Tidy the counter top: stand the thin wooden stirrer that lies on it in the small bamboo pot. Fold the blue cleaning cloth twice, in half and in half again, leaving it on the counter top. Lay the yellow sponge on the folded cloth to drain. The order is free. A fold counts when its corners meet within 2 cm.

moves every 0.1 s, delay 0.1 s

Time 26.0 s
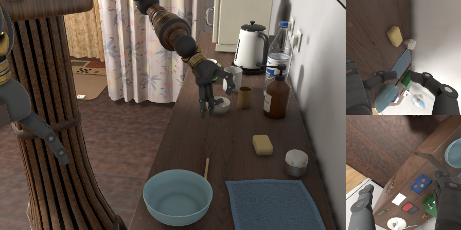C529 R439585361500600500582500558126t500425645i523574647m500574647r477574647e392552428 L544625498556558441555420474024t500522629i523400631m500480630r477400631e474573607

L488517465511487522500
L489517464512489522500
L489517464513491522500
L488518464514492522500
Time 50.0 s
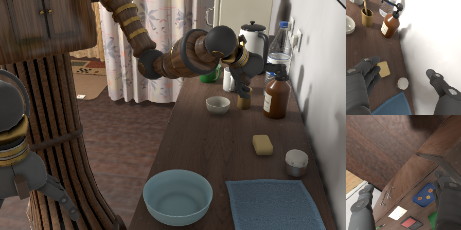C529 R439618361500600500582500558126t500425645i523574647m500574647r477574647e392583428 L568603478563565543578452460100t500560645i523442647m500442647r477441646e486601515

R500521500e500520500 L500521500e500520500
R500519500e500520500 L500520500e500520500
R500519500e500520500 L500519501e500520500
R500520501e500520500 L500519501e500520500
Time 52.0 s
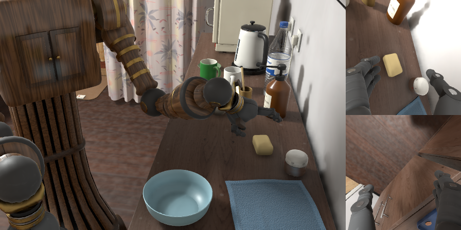C529 R439651361500600500582500558126t500425645i523574647m500574647r477574647e392617428 L568635478563565543578452460100t500560645i523442647m500442647r477441646e486635515

L501499492496499501500
L504497480491499503500
L505496469488499506500
L503497462486498508500
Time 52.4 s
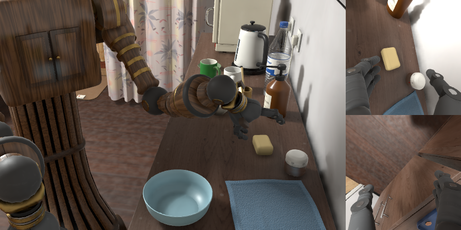C529 R439651361500600500582500558126t500425645i523574647m500574647r477574647e392617428 L569634472560571537580451465100t500560645i523442647m500442647r477441646e488633512

L501499462486498510500
L499502465487498512500
L498505469488497513500
L496507472489497514500
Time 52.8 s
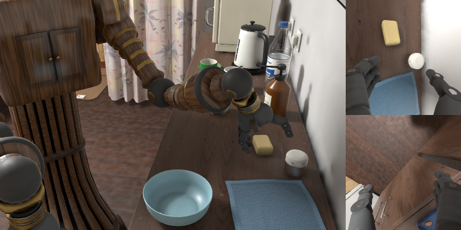C529 R439651361500600500582500558126t500425645i523574647m500574647r477574647e392617428 L569635455546586524588459478100t500560645i523442647m500442647r477441646e494621504

L495509474489497514500
L494510476490496514500
L493513479490496515500
L493516480490495515500
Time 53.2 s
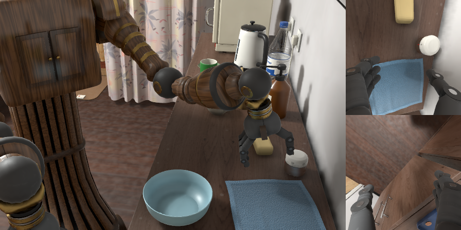C529 R439651361500600500582500558126t500425645i523574647m500574647r477574647e392617428 L567640443525596512597477489100t500560645i523442647m500442647r477441646e499610499

L493517483491495514500
L494516485492496512500
L495514488493496509500
L495510492495496507500
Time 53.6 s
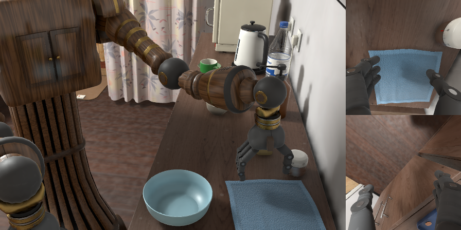C529 R439651361500600500582500558126t500425645i523574647m500574647r477574647e392617428 L563648435504600501600496498100t500560645i523442647m500442647r477441646e503602498

L497506496497498504500
hold
hold
L500500500
L499506500
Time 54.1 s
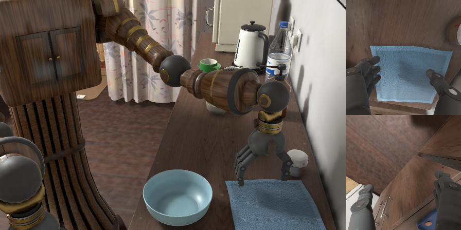C529 R439651361500600500582500558126t500425645i523574647m500574647r477574647e392617428 L562650434500600497600501501100t500560645i523442647m500442647r477441646e504600498

L499512500500499501500
L499516501
L499516501
L499515500
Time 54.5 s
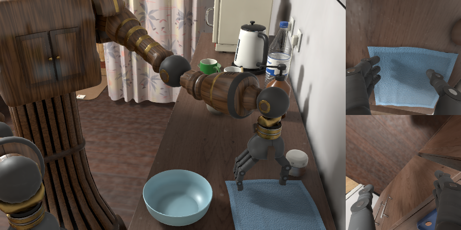C529 R439651361500600500582500558126t500425645i523574647m500574647r477574647e392617428 L562655434499600497600501502100t500560645i523442647m500442647r477441646e504600498

L499512500
L500506500
Li500499500
L496502501500499500500
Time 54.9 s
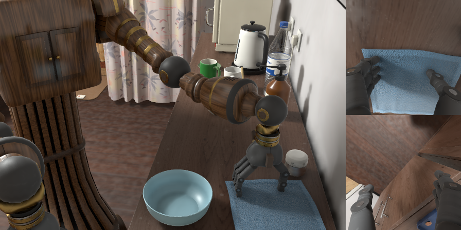C529 R439651361500600500582500558126t500425645i523574647m500574647r477574647e392617428 L562659434499600497600501501100t500560645i523442647m500442647r477441646e504601498

L492502501500498500500t500500501
L489502501500496500500
L487502502500495500500t500499501
L484502503500493500500
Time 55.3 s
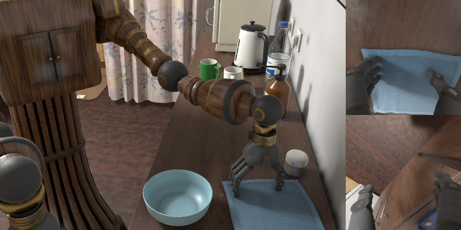C529 R439651361500600500582500558126t500425645i523574647m500574647r477574647e392617428 L559659434499600497600501505101t500561645i523442647m500442647r477442646e502606499

L483502505500490500500
L484502506500488500500
L486502507501487501500t500498500
L489502508501487501500
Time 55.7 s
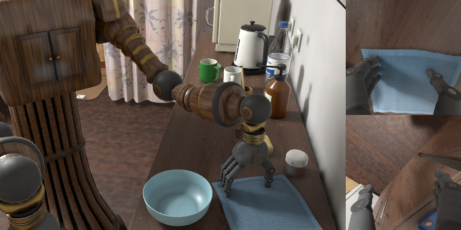C529 R439651361500600500582500558126t500425645i523574647m500574647r477574647e392617428 L553659436500600497598501519100t500560645i523442647m500442647r477442646e498615502

L491502508500487500500
L494502509500488500500
L497502509500489501500
L500502508500491501500
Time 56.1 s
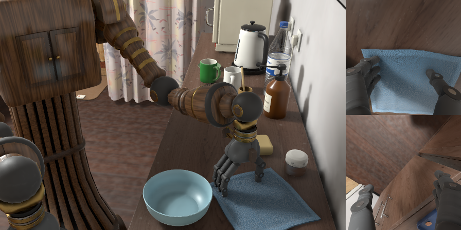C529 R439651361500600500582500558126t500425645i523574647m500574647r477574647e392617428 L549659439500600497593501537099t500559645i523442647m500442647r477441646e496621505

L502502507501494500500
L503502506501496500500
L503502505500497500500t500501500i500501500
L502502504
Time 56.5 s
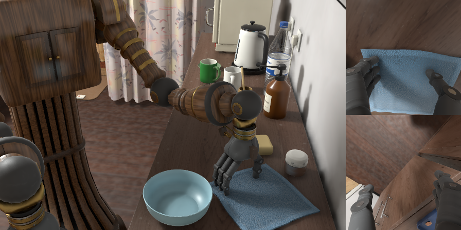C529 R439651361500600500582500558126t500425645i523574647m500574647r477574647e392617428 L549659441500600497589501546099t500558645i523441646m500441646r477441646e496622507

Li500502500m500501500
hold
Li500502500
hold
L502503502500499501500t500502499
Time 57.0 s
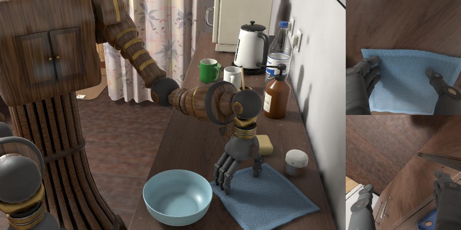C529 R439651361500600500582500558126t500425645i523574647m500574647r477574647e392617428 L550659442501600497588501547099t500559645i523442646m500442646r477441646e496622507

L503503502500498501500
L504503502501498500500
L505503502500498500500t500502500
L504503502500498500500i500502501r500501500
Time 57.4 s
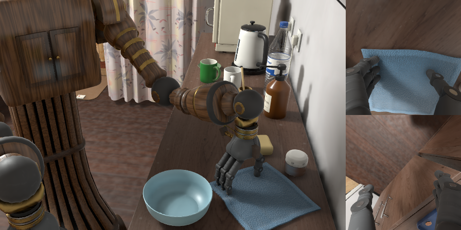C529 R439651361500600500582500558126t500425645i523574647m500574647r477574647e392617428 L551659442500600497587501549100t500560644i523442646m500442646r477441646e497622507

L503502502
L502500502500499500500
L502496501
L501491501t500501501
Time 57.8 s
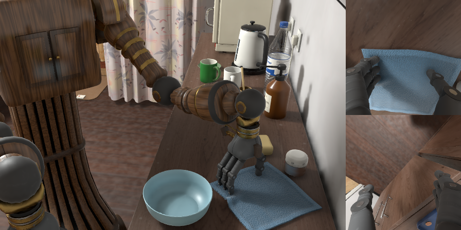C529 R439651361500600500582500558126t500425645i523574647m500574647r477574647e392617428 L552659443500600497586501551101t500560644i523442647m500442646r477442646e497621508

L500486499t500496500i500505500m500505500r500505500
L497485493t500487500i500511499m500513500r500513500
L495485486i500511500r500513500
L495488482t500490500i500512500m500512500r500513500
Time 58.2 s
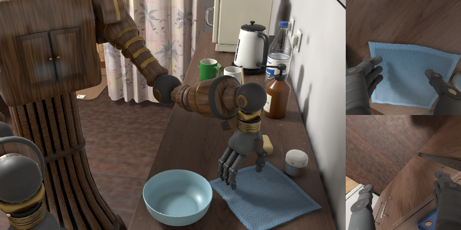C529 R439651361500600500582500558126t500425645i523574647m500574647r477574647e392617428 L551654441500600497586501551087t500555645i523450646m500450646r477450646e498620506

L495489481t500494500i500512500m500512500r500512500
L494492482500501500500t500495500i500512500m500512500r500512500
L495494482t500493500i500512500m500512500r500512500
L495497482499501499500t500491500i500512500m500512500r500512500
